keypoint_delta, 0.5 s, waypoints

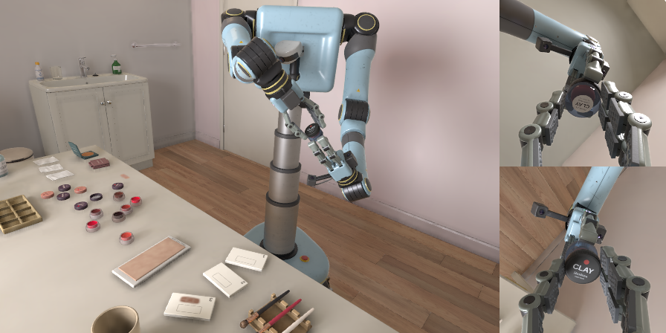R 162 243 790, 63 74 24, 72 -67 15, 38. L 178 266 799, -64 -74 -21, -3 30 -95, 37. Camera 579, 1 41 91, 100 -3 0

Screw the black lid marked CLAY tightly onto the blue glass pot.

R495496498507493504494504501 L498497499502489533499511465
